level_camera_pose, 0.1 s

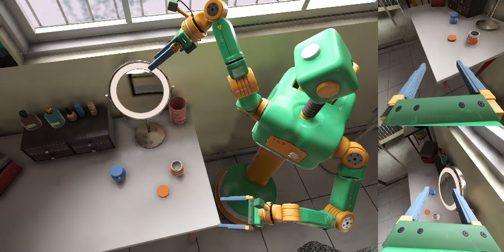R -88 519 557, -73 68 -10, 15 30 94, 61. L 144 893 202, -84 52 13, 15 -1 99, 80. Camera 987, 2 85 53, 100 -3 0
R478630389427568490515530594061 L536723300416552513515499599080

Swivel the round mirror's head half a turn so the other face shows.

R478635397426563477504539592061 L536723301416552513515499599080
